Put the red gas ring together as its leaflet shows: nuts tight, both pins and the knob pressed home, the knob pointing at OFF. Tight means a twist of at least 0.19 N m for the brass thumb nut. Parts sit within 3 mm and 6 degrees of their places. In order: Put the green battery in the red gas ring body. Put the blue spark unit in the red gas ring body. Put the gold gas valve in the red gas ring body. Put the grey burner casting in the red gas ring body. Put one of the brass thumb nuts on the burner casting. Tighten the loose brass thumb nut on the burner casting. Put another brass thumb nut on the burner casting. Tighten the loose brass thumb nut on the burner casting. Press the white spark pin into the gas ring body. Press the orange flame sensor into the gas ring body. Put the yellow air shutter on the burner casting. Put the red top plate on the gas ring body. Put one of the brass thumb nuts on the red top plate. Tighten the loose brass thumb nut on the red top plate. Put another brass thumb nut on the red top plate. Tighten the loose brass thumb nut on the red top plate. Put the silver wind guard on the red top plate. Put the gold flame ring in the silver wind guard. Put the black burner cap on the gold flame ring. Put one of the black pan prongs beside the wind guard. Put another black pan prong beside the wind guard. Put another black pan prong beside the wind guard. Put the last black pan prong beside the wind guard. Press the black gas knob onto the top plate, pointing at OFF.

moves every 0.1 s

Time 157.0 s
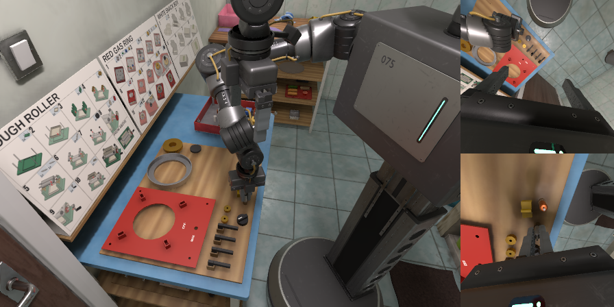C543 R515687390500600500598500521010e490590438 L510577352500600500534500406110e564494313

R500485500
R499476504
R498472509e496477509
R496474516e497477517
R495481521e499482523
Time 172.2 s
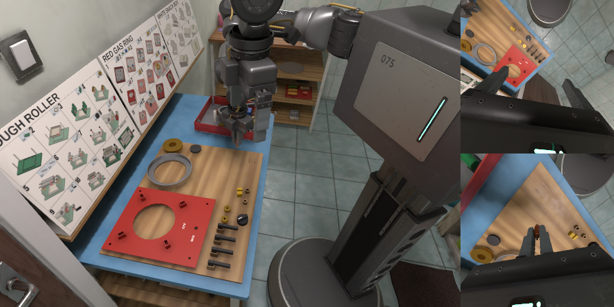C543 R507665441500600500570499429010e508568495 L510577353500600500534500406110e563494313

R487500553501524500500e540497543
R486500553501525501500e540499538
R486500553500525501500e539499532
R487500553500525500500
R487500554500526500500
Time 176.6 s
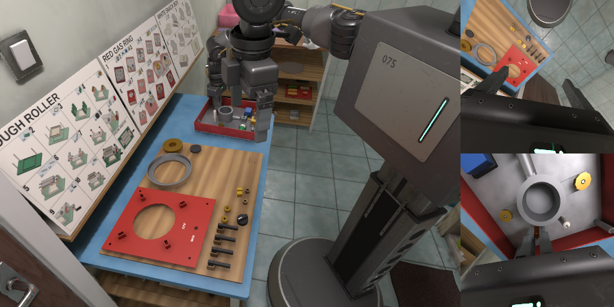C543 R486683523500600500458500409010e533574516 L510577352500600500534500406110e563494313

hold
R500503499
R500501499
R500499499
R500498499
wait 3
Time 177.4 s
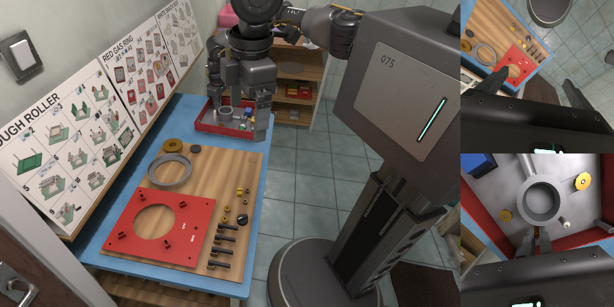C543 R486683523500600500458500409010e533573516 L510577353500600500534500406110e563494313

R500498499500500500515
R500498499500500500512
hold
hold
hold
hold
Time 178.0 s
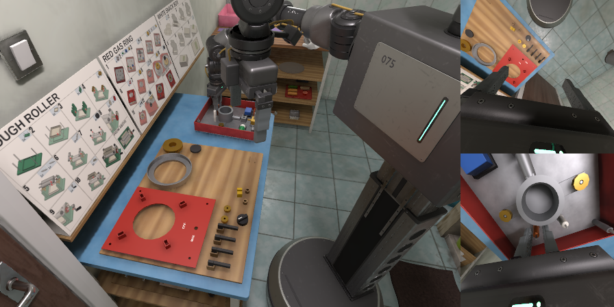C543 R485682522500600500458500409022e533573516 L510577352500600500534500406110e563494313

hold
R500492500
R500482500
R501476498500499500500
R502475495500498500500
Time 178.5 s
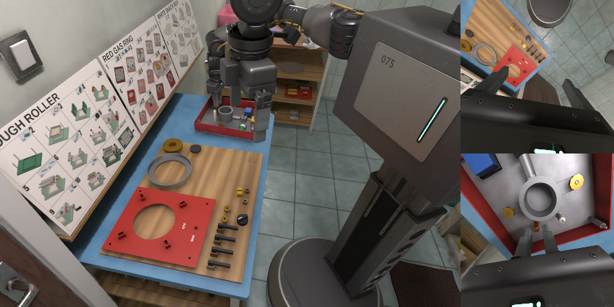C543 R486676522500600500458500409022e536571518 L509577352500600500534500406110e563494313

R502477488500496500500
R504480481500493500503
R505485473500490500500
R506488466500488500505
R508492458500485499500
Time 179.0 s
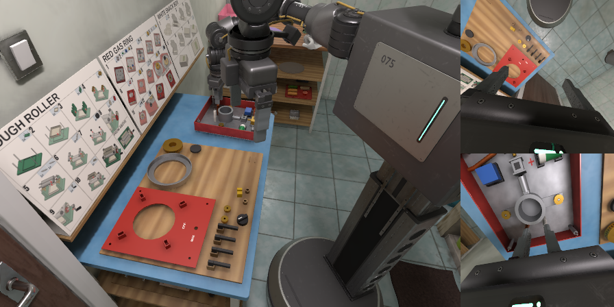C543 R488667511499600500472500404027e541569521 L510577353500600500534500406110e563494313

R510496452500481499500
R510499449500478500500
R510500447499475500503
R510500447499473499500e480499490
R510500446500472499500e475498487
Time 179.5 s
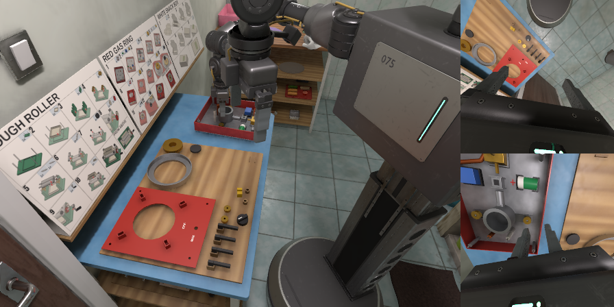C543 R493666484500600500513500401030e535569518 L510577352500600500534500406110e563494313

R510499446500472500500e472498483
R510500447500471500500e471500481
R511500447499471500500e468500476
R511500447499471499500
R510499446500470499500
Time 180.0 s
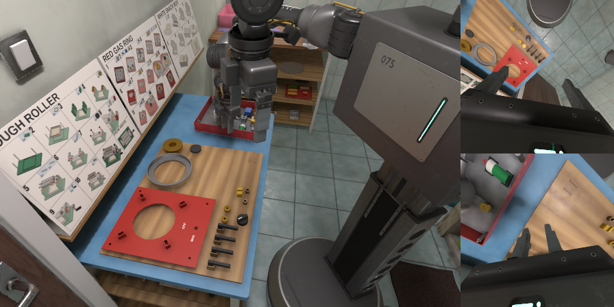C543 R499666456500600500562500422030e519569506 L510577353500600500534500406110e564494313

R510500446500470500500
R510500446500472500500
R511500447500473500500
R511499446500474500500e465500448
R511500447499476499500
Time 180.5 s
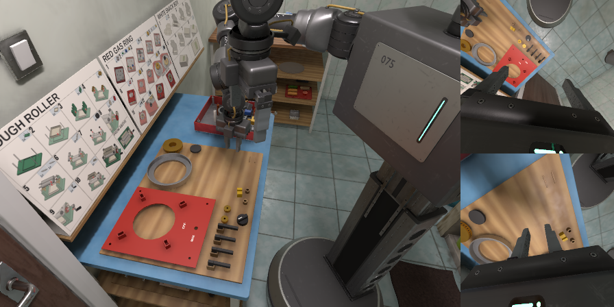C543 R504666427499600500593501463030e499570481 L510577353500600500534500406110e564495313

R509502449500478499500
R509504453500481500500
R508507460500485500500
R507511468499489500500
R505515477499492500500
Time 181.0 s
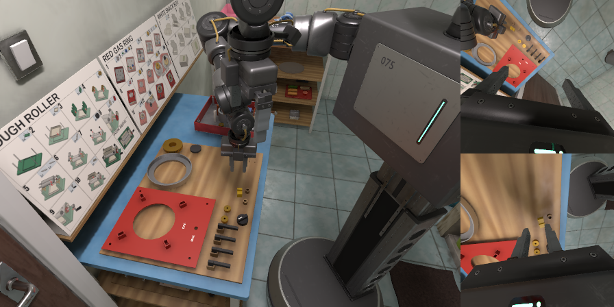C543 R509669404500600500600500494030e490574456 L510577352500600500534500406110e564495313

R503520483500494500500
R501523490500496500500e500516486
R501525496e502517494
R501520500e502513500
R500513500
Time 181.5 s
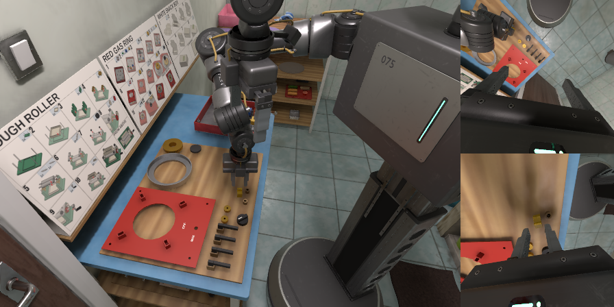C543 R510680400500600501600500500030e490583449 L509577352500600500534500406110e563494313

R500506500
hold
hold
hold
hold
hold
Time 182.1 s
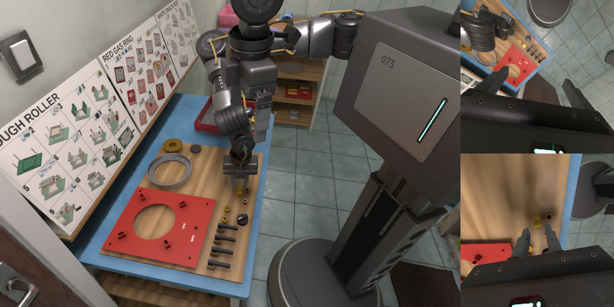C543 R510682400500600500600500500030e490584449 L510577352500600500534500406110e564494313

R500505500500501500500
R500510500500502500500
R501513500
R500512500
R500509500
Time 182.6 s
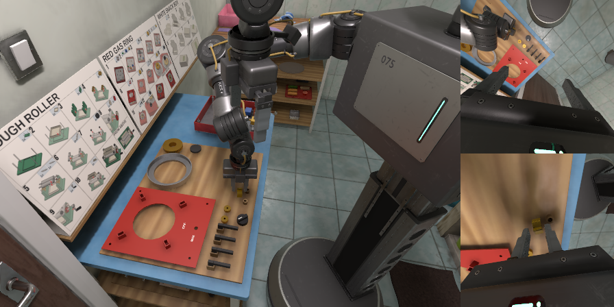C543 R510687400500600500600500499030e491587449 L510577352500600500534500406110e564494313

R500506500
hold
R501501500
R501500500500500500470
hold
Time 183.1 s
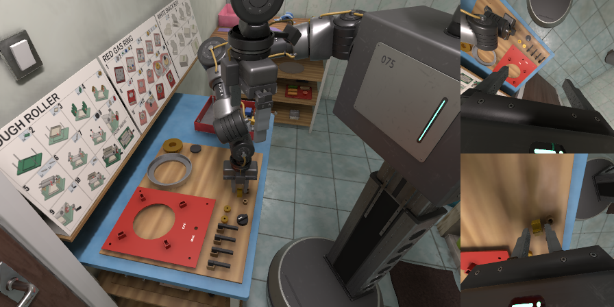C543 R510688400500600500600500499030e491589449 L510577352500600500534500406110e563494313

hold
hold
hold
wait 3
R500493500
R500486500
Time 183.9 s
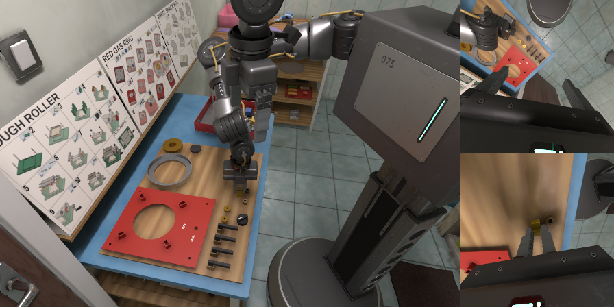C543 R510687400500600500600500499017e491588449 L510577352500600500534500406110e563494313

R500479501
R500477503
R500477508500501500500
R501480515
R502483524500501500500e503484524
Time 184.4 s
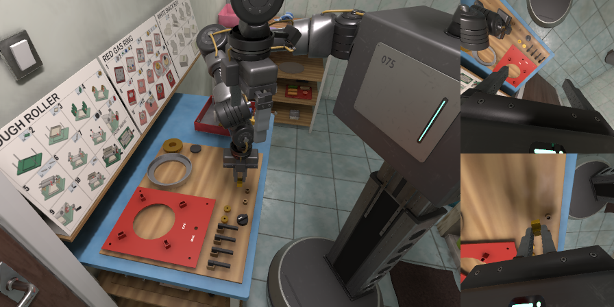C543 R510676403500600500600500498017e490580454 L510577352500600500534500406110e563494313

R503487531500502500500e506485530
R503491538500503500500
R503495544500503500500
R504498549500503500500
R504499552500503500500
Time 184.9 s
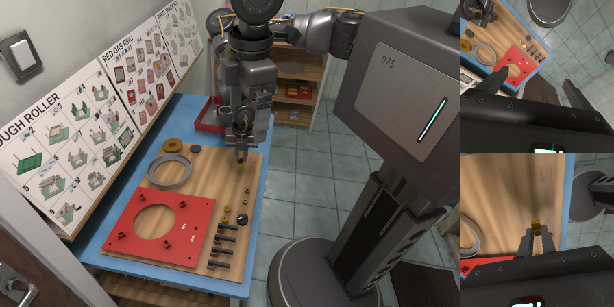C543 R511672424500600500600500493017e497575477 L510577352500600500534500406110e563494313

R504500555501504500500
R504500555501504500500
R504500553500504500500
R504500553500504500500
R504500553501504500500
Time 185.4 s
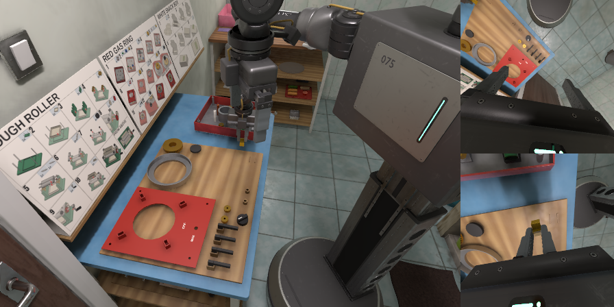C543 R513672453500600500599500486017e520573506 L510577352500600500534500406110e563494313

R504500554501505500500
R504500554500505500500
R504500553500504500500
R504500553501503500500
R504500552501503500500
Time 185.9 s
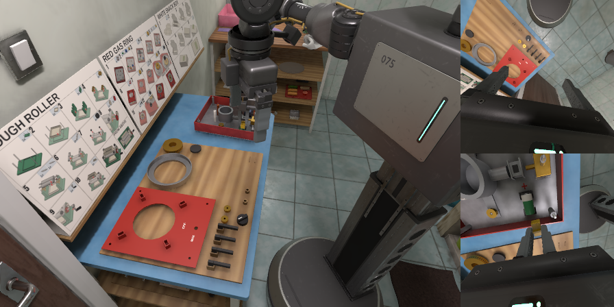C543 R515672482500600500598500479017e546569523 L510577353500600500534500406110e563494313

R504500550500503500500e540497513
R503502547500503500500e534500510
R502504539
R502506531501502501500
R502507520
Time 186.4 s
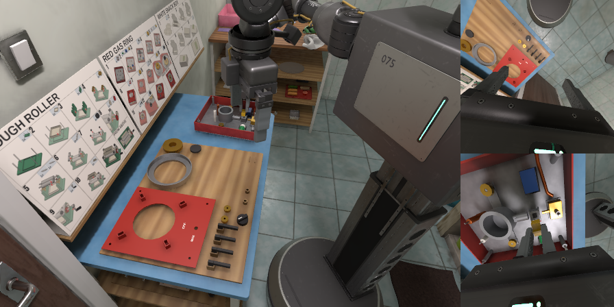C543 R517673505500600500597500474017e560569527 L510577353500600500534500406110e563494313

R501506510
R500504504
hold
hold
hold
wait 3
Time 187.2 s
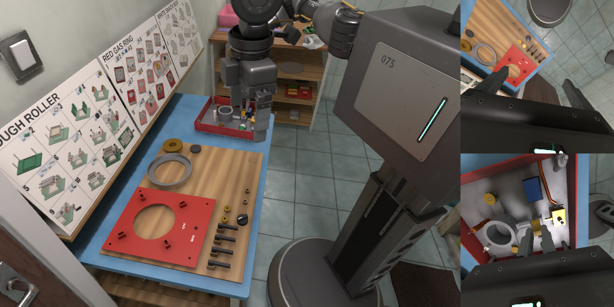C543 R517675507500600501596500474017e561569527 L510577352500600500534500406110e563494313

R501503499499500499500
R501507499
R501508499
R500507499
R500505500
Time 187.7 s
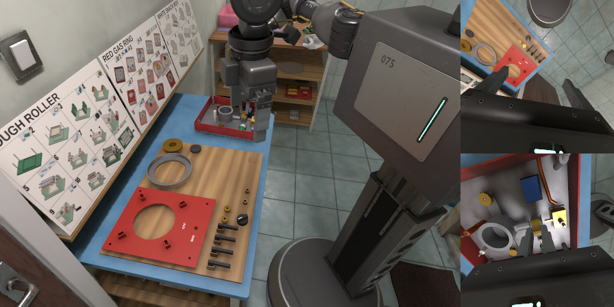C543 R517679507501600500596499474017e559569527 L510577353500600500534500406110e563494313

R501504500
R501504500
hold
hold
R501502500
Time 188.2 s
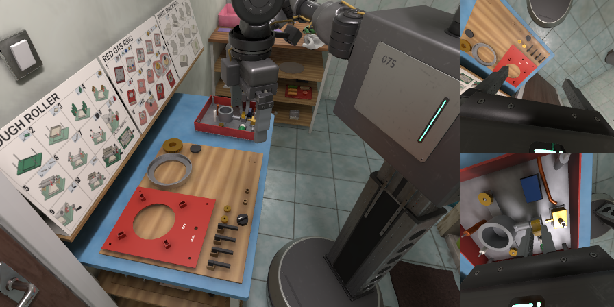C543 R517679507500600500596500474017e558569527 L510577352500600500534500406110e563494313

R501501500
R501501499
R500501498
R501501499
R501501501
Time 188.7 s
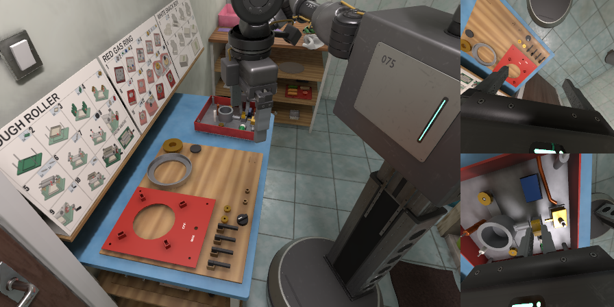C543 R517679507500600500596500474017e558569527 L510577352500600500534500406110e563494313

R501501502
R501501503
R502501502
R503501500
R502501498
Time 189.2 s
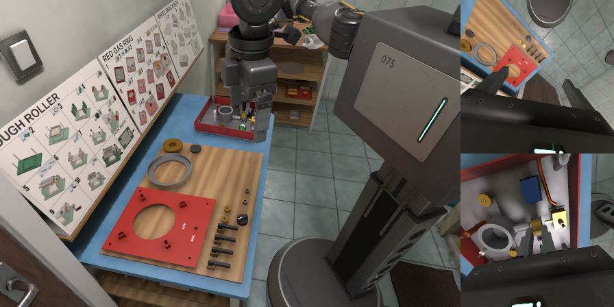C543 R517679507500600500596500474017e559569527 L510577352500600500534500406110e563494313

R501501497
R500500497
R499499498
R499499499
R498499501
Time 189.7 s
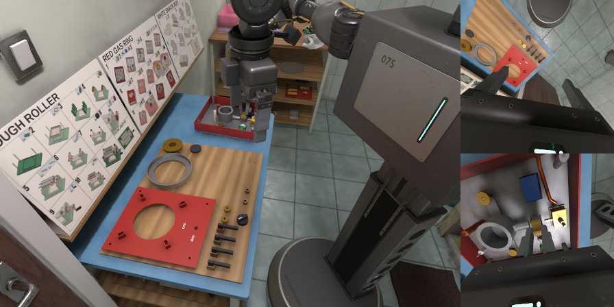C543 R517679507501600500596499474017e558569527 L510577352500600500534500406110e563494313

R499500502
R499500503
R500500503
R501500502
R501500500
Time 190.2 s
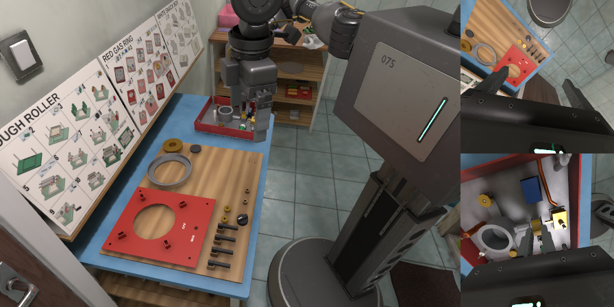C543 R517679508501600500596499474017e558569527 L510577352500600500534500406110e563494313

R500500498
R500501498
R500502498
hold
R500500500
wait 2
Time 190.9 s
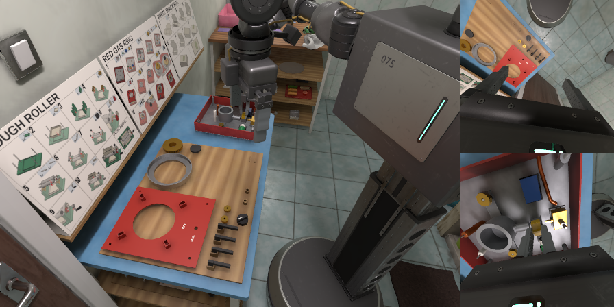C543 R517680507501600500596499474017e558569527 L510577352500600500534500406110e563494313

R500502500
R500505499
hold
hold
hold
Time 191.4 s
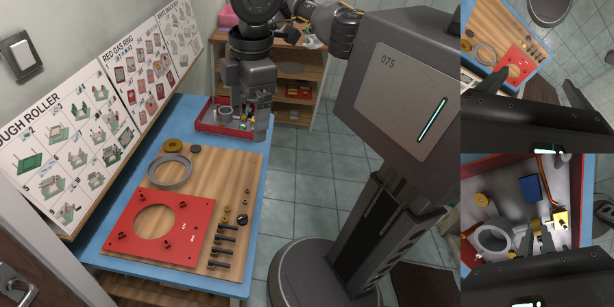C543 R517681507501600500596499474017e557569526 L510577353500600500534500406110e563494313

hold
R500502500
R500505500
R500506500
R500504500
hold
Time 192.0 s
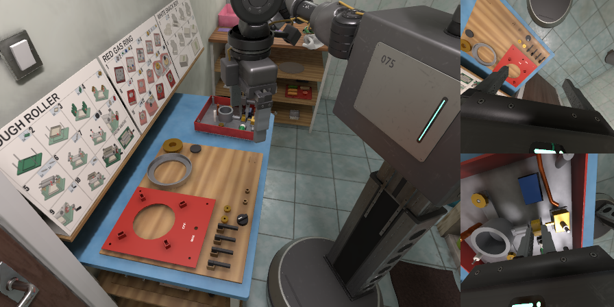C543 R517683507501600500596499474017e555569526 L509577352500600500534500406110e563494313

hold
hold
R500500500500500500514
R500500499500500500511
hold
R500500500
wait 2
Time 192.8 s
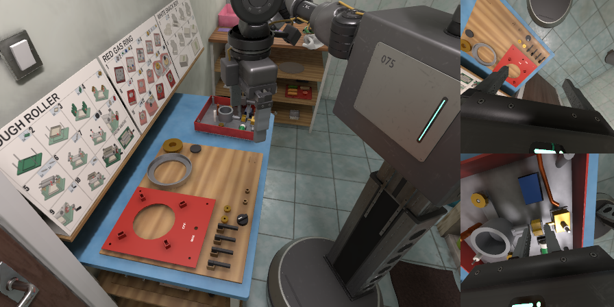C543 R517683507501600500596499474028e555569526 L510577352500600500534500406110e563494313

hold
hold
R499492497500499500500
R496486492
R492484482500498500500
R488486472500496500505
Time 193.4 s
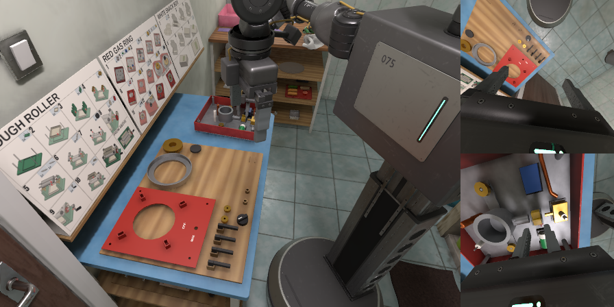C543 R515678502500600500597500476028e555569526 L510577353500600500534500406110e563494313

R483490462500494500500
R479495456500493500508
R477498451500492500500
R477499450500491500500
R477499448500490500500
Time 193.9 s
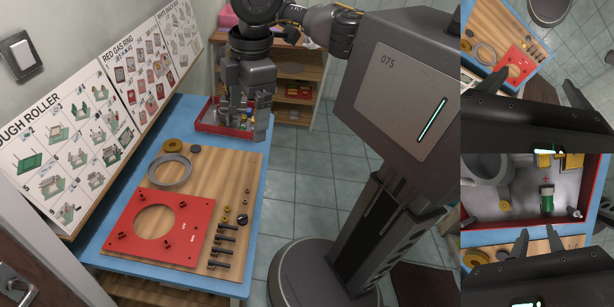C543 R503676477500600500600500491036e536571518 L509577352500600500534500406110e563494313

R478499449500489500500
R477500448500488500500
R477500448500488500503
R477500448500488500500
R476499448500487500500e460502456
